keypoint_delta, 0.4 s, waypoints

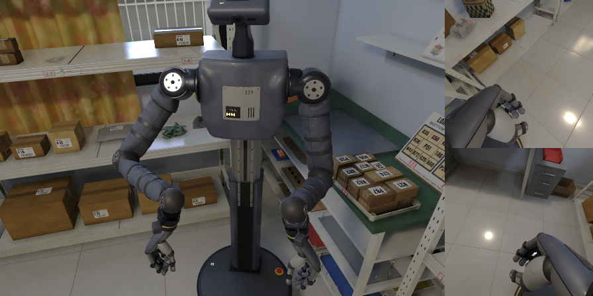R -195 774 573, 36 87 -34, -92 40 5, 14, tips 15 32 124, 21 61 125, 4 62 125, -12 62 122, -28 64 110. L 177 774 517, -45 87 -22, -89 -40 23, 13, tips 15 -32 124, 21 -61 125, 4 -61 125, -13 -62 122, -27 -64 109. Base. Camera 940, -2 52 85, 100 4 0

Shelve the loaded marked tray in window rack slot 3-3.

R501499500505499499496503500t500500500i500500500m500500500r500500500l500500500 L501499501497499501505502499t500499500i500500500m500499500r500500500l500500500 B507500579
